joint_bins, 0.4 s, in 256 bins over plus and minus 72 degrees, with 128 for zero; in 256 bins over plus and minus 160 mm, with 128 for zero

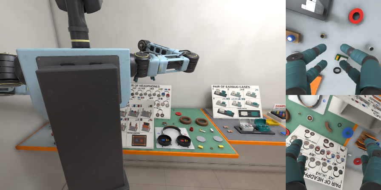R joints 109 94 -90 129 -79 105 127, 332 -361 380, 0 0 -100, 0 100 0, 112, tips 19 -66 131, 19 66 131, -19 66 131, -19 -66 131. L joints 66 37 -93 73 -104 68 123, 519 221 74, 0 0 -100, 11 99 0, 25, tips 19 20 131, 19 -20 131, -19 -20 131, -19 20 131. Torso joints 847. Base. Camera -500 -29 590, 88 -34 -35, -36 -93 0

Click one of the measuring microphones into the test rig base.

128 128 128 128 128 128 128 255 128 128 128 128 128 128 128 128 128 128 128 128 126 127 134 101 137 126 112 56 128 128 128 128 128 128 128 128 128 128 128 128 128 128 128 128
